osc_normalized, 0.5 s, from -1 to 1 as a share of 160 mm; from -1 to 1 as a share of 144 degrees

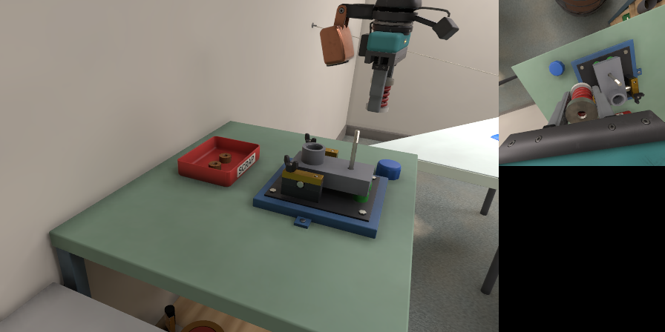R 690 -37 1022, 0 -1 -100, -15 99 -1, 39. Camera 467 611 1190, 56 -71 -43, -77 -63 4

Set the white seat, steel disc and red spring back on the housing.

[-0.004, 0.348, -0.112, 0.000, 0.000, 0.032, 0.51]
